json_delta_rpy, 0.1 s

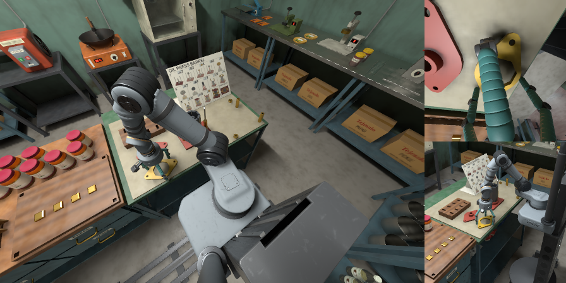R 412 191 13, 1 1 -100, -50 -86 -1, 128. Base. Camera -1 129 746, 46 -31 -83, -56 -83 0

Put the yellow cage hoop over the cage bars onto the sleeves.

{"arm": {"grip": 0.85}}
